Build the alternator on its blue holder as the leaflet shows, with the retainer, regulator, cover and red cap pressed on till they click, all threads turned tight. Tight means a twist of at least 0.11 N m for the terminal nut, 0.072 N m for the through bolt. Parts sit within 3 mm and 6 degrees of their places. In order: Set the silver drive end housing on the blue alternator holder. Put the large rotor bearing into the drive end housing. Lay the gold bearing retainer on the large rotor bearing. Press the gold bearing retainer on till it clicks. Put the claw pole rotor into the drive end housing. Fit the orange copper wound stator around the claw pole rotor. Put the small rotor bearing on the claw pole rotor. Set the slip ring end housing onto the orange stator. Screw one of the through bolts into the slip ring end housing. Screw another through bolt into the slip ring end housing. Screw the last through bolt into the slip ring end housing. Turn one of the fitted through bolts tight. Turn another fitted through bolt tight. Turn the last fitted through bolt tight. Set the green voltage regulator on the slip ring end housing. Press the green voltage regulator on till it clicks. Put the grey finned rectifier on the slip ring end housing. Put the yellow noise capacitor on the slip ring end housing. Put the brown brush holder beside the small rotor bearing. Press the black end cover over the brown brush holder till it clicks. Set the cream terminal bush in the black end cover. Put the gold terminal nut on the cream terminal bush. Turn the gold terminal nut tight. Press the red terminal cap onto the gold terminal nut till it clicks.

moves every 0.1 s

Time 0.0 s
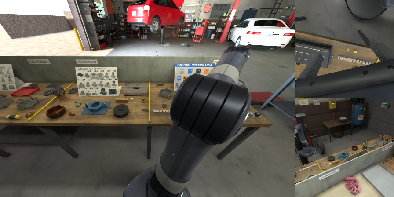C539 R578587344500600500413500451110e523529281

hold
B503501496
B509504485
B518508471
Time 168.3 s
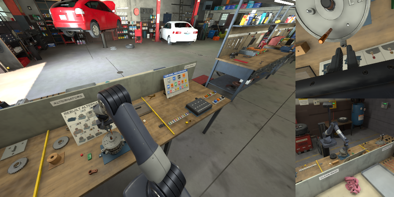C539 R422671362500600499413499450012e469557319

R498499488
R507499485
R514500487
R512499498
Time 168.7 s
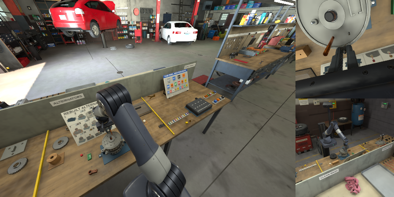C539 R424671359500600500413500450012e470555317

R504499511
R496499516
R492499510
R491500500
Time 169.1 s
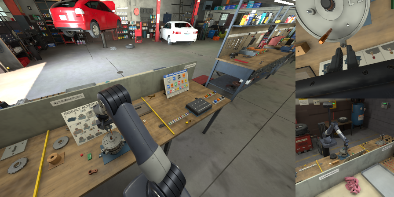C539 R422671362500600499413499450012e469557319

R498499489
R507499485
R514499487499500499500
R513499496
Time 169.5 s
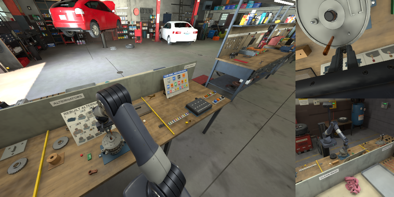C539 R424671359500600500413500450012e470555317

R504500511
R496500516
R492500510
R492499499
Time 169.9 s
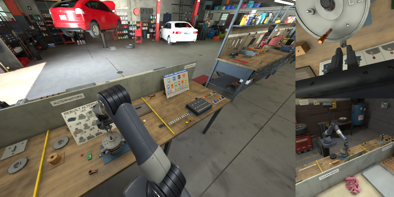C539 R422671362500600499413500450012e469557319

R498499489
R507499485
R514500487
R513499496
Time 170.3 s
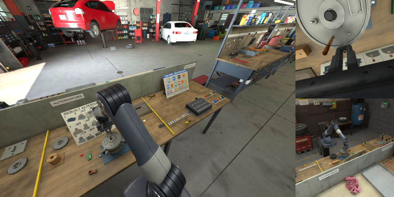C539 R424671359500600500413500450012e470555317

R505499510
R496499516
R492500511
R492500500
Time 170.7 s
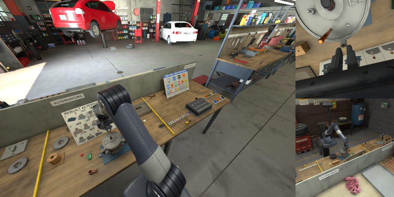C539 R422671362500600499413500450012e469557319

R498499488
R507499484
R514499487
R512499498
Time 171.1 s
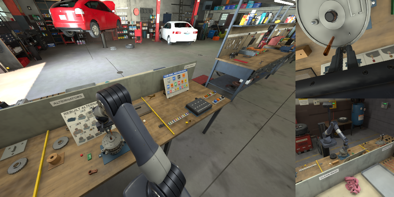C539 R424671359500600500413500450012e470555317

R504500511
R496500516
R492500511
R491499500
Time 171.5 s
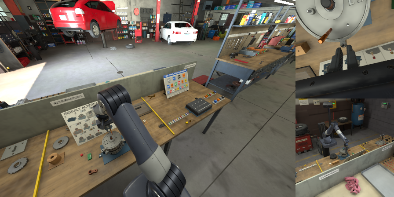C539 R422671362500600499413500450012e469557319

R498499488
R506499484
R509500484
R508500485
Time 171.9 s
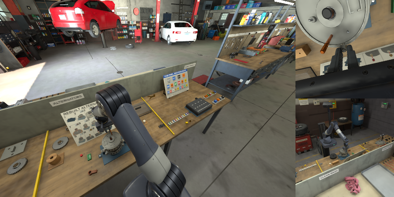C539 R423671358500600501414501450013e469555316

hold
hold
R504499501
R508499505
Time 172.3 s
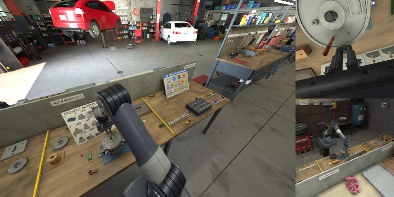C539 R425671359501600500413501450012e470555316

R504500511
R496500515
R492500510
R492499499
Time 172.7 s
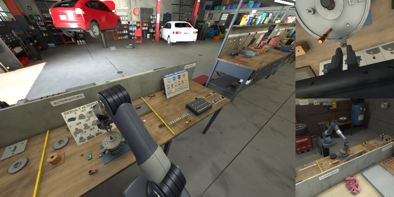C539 R422671362500600499413500450012e469557319

R498499488
R507499484
R514499487
R513499496
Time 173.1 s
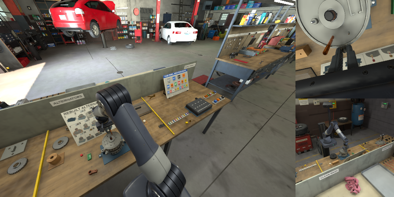C539 R424671359500600500413500450012e470555317

R504500511
R496500516
R492500510
R492500499
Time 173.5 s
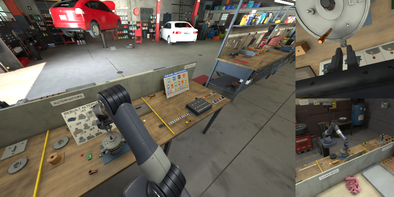C539 R422671362500600499413500450012e469557319

R498499489
R507499484
R514499487
R513499497
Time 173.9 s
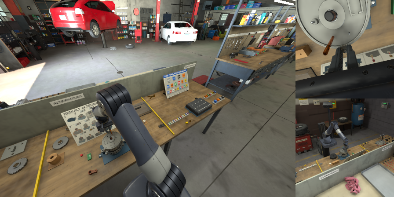C539 R424671359500600500413500450012e470555317

R504500511
R496500516
R492500510
R492500499
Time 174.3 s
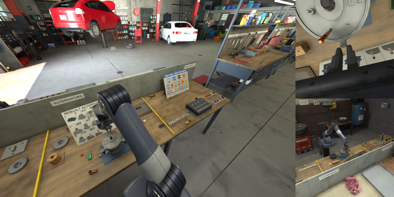C539 R422671362500600499413500450012e469557319

R498499489
R507499485
R513499487
R512499497
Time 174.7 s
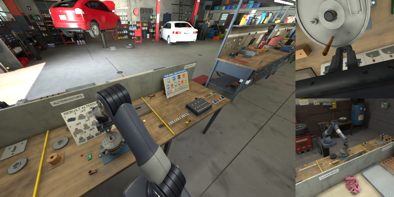C539 R424671359500600500414500450012e470555317

R504499511
R496500516
R492500510
R491499500
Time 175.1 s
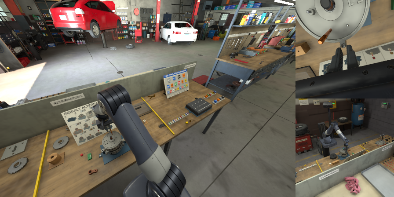C539 R422671362500600499413500450012e469557319

R498499489
R507499485
R514500487
R518500492
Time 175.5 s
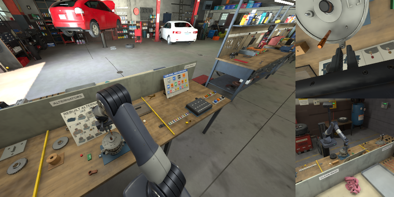C539 R423671360499600502414500450012e470555316

R512500501
R499499512
R492500510
R491500500
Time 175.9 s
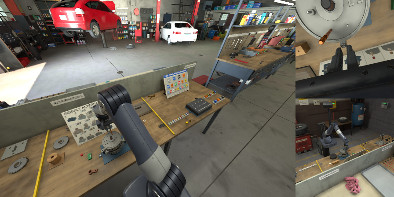C539 R422671362500600499413500450012e469557319

R498500489
R507499485
R510499488
R508500494
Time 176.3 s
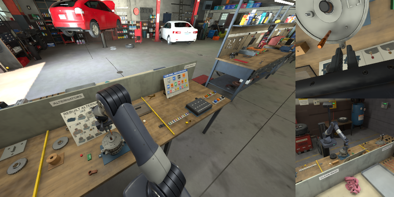C539 R423671360499600502414500450012e470555316

R508500495
hold
hold
hold
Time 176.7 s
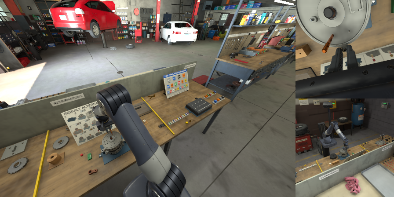C539 R424671360500600500413500450012e470556317

hold
hold
R499499501500488500500
R498499502500476500500
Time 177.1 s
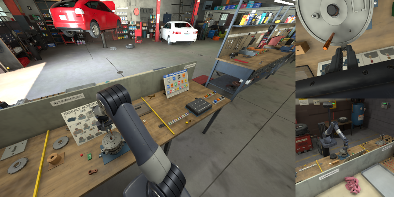C539 R423671360501600500420500440012e469556318

R498500501500469500500
R499499499500466500500
R500499498500471500500
R501499499500480500488
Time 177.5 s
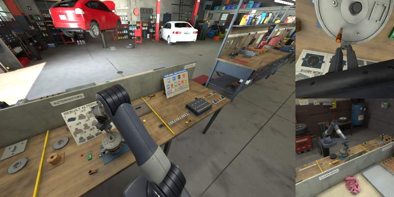C539 R422671360501600500454500411012e469556318

R501499499500489500500
hold
hold
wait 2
R502499500500510500500
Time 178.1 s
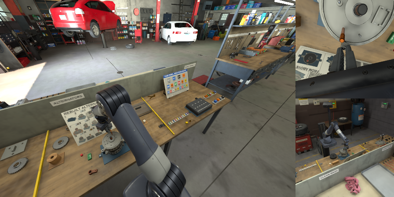C539 R422671360501600500459500409007e469556317

R502499501500520500500
R502500501500525500500
R501499499500493500500
hold
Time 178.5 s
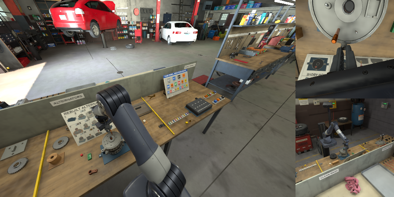C539 R422671360501600499446500416008e469556318

hold
hold
hold
R502499500500513500500
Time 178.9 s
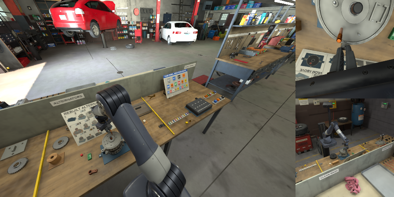C539 R422671360501600500450500413008e469556318

R502500500500526501500
R502500501501531501500
R502500501501531500500
R502500500500531500500
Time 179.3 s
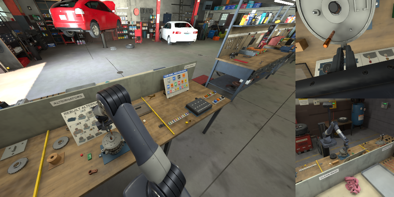C539 R423671361501600500417501445007e469556318

R502500500500531500500
R503500500500531500500
R502500500500531500500
R503500500500531501500
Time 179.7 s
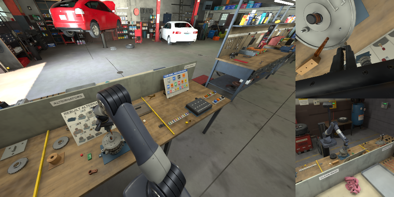C539 R424671361501600500401501489008e469556318

R502500500500528501510
R502500500500518500505
hold
R501499500501495500500
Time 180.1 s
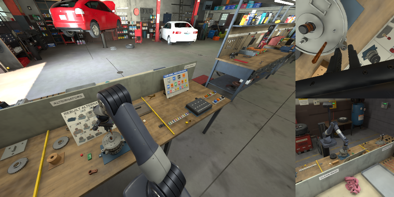C539 R424671361501600500400501509018e470556318

R500499500500485500500
R499499499500469500500
R499499499500453500500
R499499498500446500500
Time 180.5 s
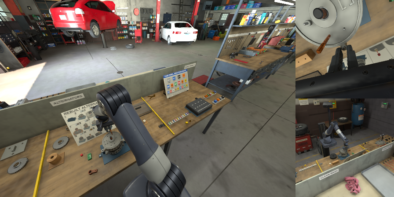C539 R423671361500600500410500457013e469556318

R499499498500446500500
R499499498500450500500
R500499498500458500488
R500499499500476500500
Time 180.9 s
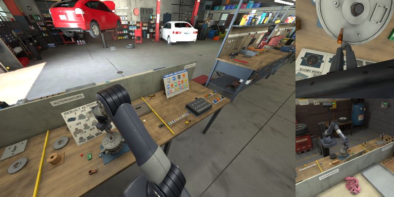C539 R423671360500600500457500410008e469556317

R501499499500492500500
hold
hold
hold
R501499500500510500500
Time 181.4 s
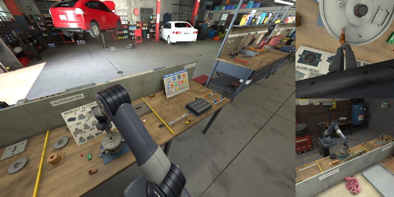C539 R422671360500600500458500409007e469556317

R501499500500520500500
R502499501500525500500
R501499499500491500500
hold
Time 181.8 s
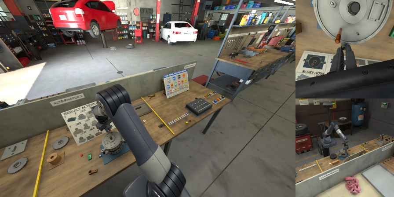C539 R423671360501600500453500412007e469556317

hold
hold
hold
R501500500500513500500
R502500501500527500500
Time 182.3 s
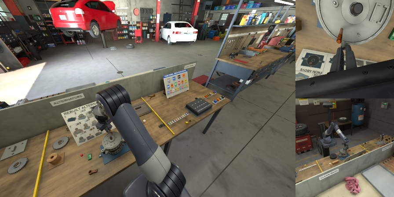C539 R422671360501600500447500415007e469556317

R502500501500532501500
R502500501500532501500
R502500500500531500500
R502500500500531500500
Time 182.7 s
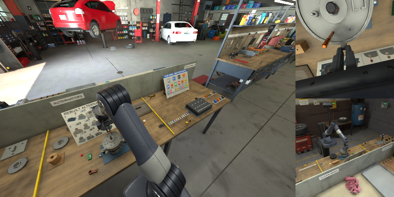C539 R423671361501600500414500449008e469556318

R502500500500532500500
R503500500500532500500
R503500500501532500500
R502500500501530500510
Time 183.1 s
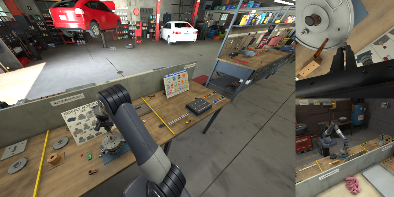C539 R424671361501600500400501494007e469556318

R502500500500518500506
R501500500500506501500
hold
hold
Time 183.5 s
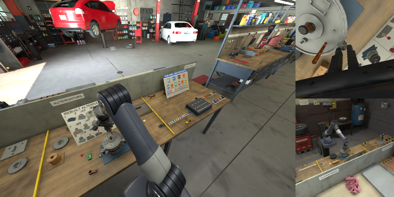C539 R424671361500600500401500511013e470556318

hold
R501486499
R501472496500499500500
R502462490500496500500
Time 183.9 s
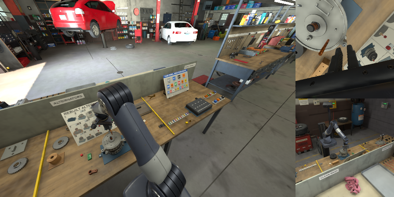C539 R424664359500600500400500509013e472553316

R502460484500494500500
R503472472500492500500
R503490461500491499500
R503505456500490499500
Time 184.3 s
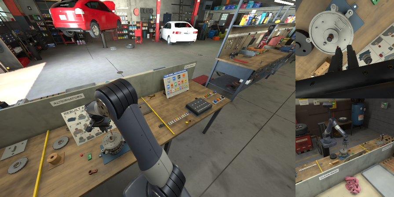C539 R424655346501600500400501497013e477545306

R503514457499490500500
R503519458499491500500
R503521459500492500500
R503521467500494500500
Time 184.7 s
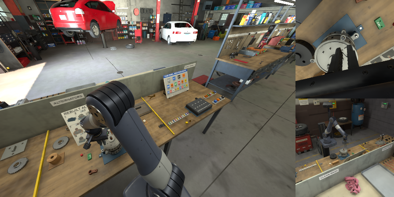C539 R425663328501600500401501484013e475543299

R503520478499496500500
R502513489
hold
R501499500500500501500
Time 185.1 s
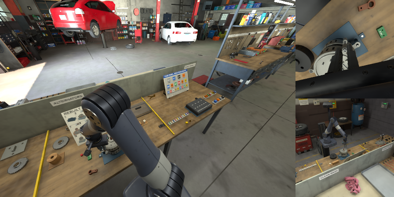C539 R426668324501600500402501481013e472544298

hold
hold
R501503501
R502506501
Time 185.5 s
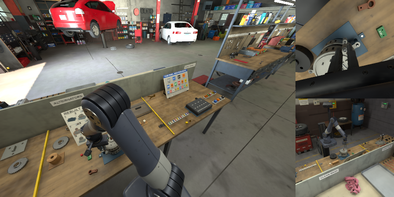C539 R426669324500600500402500481013e472544298

R502507500
R502505500
R501502500
R501501500
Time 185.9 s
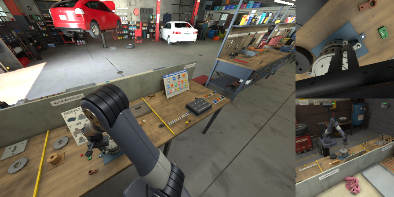C539 R426671324501600500402500481013e471545299

hold
R501499500500500501487
hold
hold
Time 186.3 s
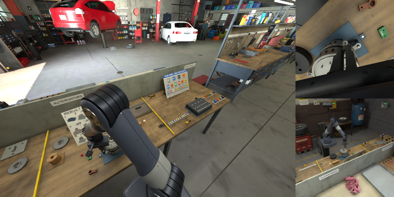C539 R426671324500600500402500481007e471545299

hold
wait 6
R500499500500509500500
R499499500500519500500
R499499500500525500500
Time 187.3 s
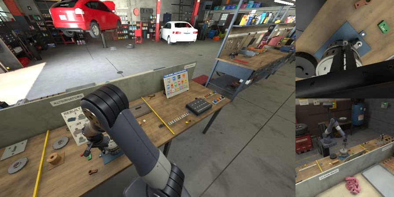C539 R426671324500600500400500499007e471546299

R501499500500498500500
hold
hold
hold
hold
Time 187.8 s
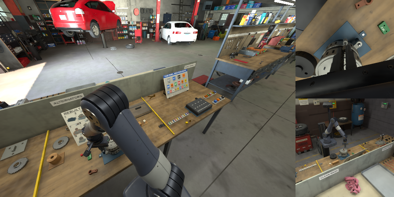C539 R426671324500600500400500493007e471546299

R500499500500512501500
R500499500500525501500
R499499500500530501500
R499499500500530500500
